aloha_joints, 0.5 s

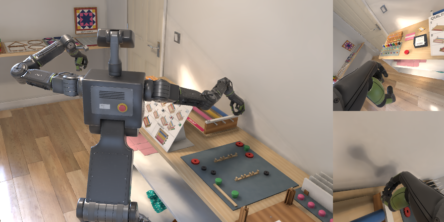R joints 53 54 -31 45 20 -84 76, 475 -702 925, 0 -1 -100, -12 -99 1, 13, tips 22 32 123, 23 58 124, 4 62 125, -10 43 56, -22 42 51. L joints 83 73 -49 126 86 -89 37, 400 267 1168, 0 -1 -100, -96 27 0, 16, tips 17 -26 107, 17 -69 108, 6 -44 74, -10 -40 66, -22 -39 60. Torso joints 461. Base. Camera -1476 -280 1857, 90 1 -44, 4 -100 6
[1.448, 1.269, -0.857, 2.202, 1.508, -1.552, 0.637, 0.16, 0.017, -0.026, 0.107, 0.017, -0.069, 0.108, 0.006, -0.044, 0.074, -0.010, -0.040, 0.066, -0.022, -0.039, 0.060, 0.926, 0.947, -0.539, 0.777, 0.347, -1.459, 1.334, 0.14, 0.022, 0.032, 0.123, 0.023, 0.058, 0.124, 0.004, 0.062, 0.125, -0.010, 0.043, 0.056, -0.022, 0.042, 0.051, 0.461, 0.000, 0.000, 0.000]

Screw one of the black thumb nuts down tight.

[1.445, 1.275, -0.855, 2.202, 1.511, -1.547, 0.632, 0.16, 0.017, -0.026, 0.107, 0.017, -0.069, 0.108, 0.006, -0.044, 0.074, -0.010, -0.040, 0.066, -0.021, -0.039, 0.059, 1.008, 0.892, -0.555, 0.660, 0.285, -1.505, 1.401, 0.00, 0.019, 0.058, 0.113, 0.021, 0.044, 0.119, 0.005, 0.046, 0.118, -0.010, 0.043, 0.056, -0.021, 0.041, 0.051, 0.461, 0.000, 0.000, -0.001]
